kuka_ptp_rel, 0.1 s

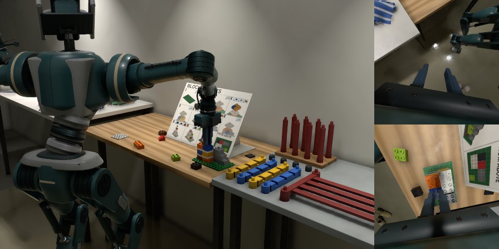R joints 56 115 -82 125 -92 64 135, 225 -482 94, 0 0 -100, 84 -54 0, 13. L joints 98 102 -69 98 114 -113 -70, 285 501 322, 9 -33 -94, -97 -24 -1, 40. Torso joints 338. Base. Camera -1185 -809 584, 92 27 -28, 28 -96 -1

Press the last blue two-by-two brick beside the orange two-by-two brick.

R: PTP_REL {A1 -0.28, A2 -0.38, A3 -0.50, A4 -0.27, A5 -0.43, A6 -0.65, A7 0.15}
R: GRIP(12.4)
L: PTP_REL {A1 0.01, A2 -0.05, A3 0.04, A4 0.04, A5 0.00, A6 -0.03, A7 0.11}
